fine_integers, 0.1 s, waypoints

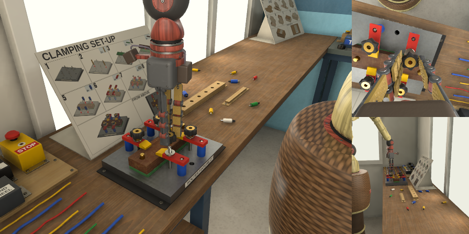R 375 246 126, 1 0 -100, -38 92 0, 31. Base. Camera 7 630 460, 59 -65 -49, -75 -67 -1
37544,24616,12611,-6124,30755,21,3102,0,0,0

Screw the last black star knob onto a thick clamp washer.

37544,24616,11411,-6124,30754,13,2128,46,-39,-1
